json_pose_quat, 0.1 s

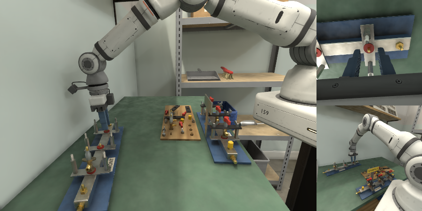R 697 -227 66, -6 0 -100, -13 -99 1, 31. Base. Camera 643 373 320, -23 -92 -31, -97 25 -3
{"arm": {"position": [0.697, -0.227, 0.066], "rotation": [0.001, 0.997, -0.066, -0.029], "gripper": 0.031}, "base": [0.000, 0.000, 0.000]}

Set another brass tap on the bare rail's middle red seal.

{"arm": {"position": [0.689, -0.227, 0.103], "rotation": [-0.002, 0.999, -0.044, -0.029], "gripper": 0.026}}
